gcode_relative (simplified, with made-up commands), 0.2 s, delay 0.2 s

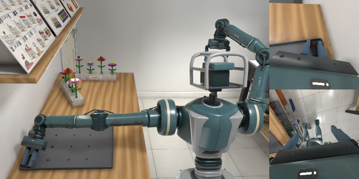R 395 -132 397, 0 0 -100, 0 -100 0, 110. L -56 875 26, -67 25 -70, 35 94 0, 25. Base. Camera -1011 464 899, 89 -8 -45, -7 -100 4

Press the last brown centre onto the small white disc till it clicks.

T2 G91 G1 X0.1 Y0.0 Z5.0 A0.0 B0.0 C0.0 S0.0
